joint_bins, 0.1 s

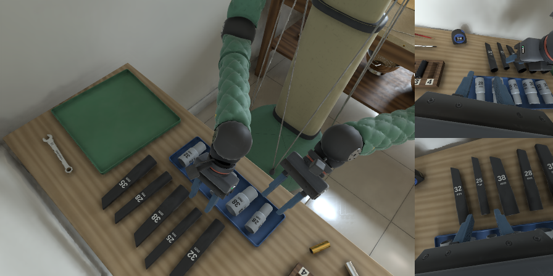R joints 24 -4 -37 83 -5 -83 37, 806 126 84, 45 0 -89, 0 -100 0, 46. L joints -5 26 -12 117 14 -50 12, 700 270 141, 80 -17 -58, -21 -98 0, 45. Torso joints 915. Camera 1034 328 837, -42 -36 -83, -69 72 4

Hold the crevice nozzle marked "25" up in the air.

128 128 128 128 128 128 128 107 128 128 128 128 128 128 128 103 128
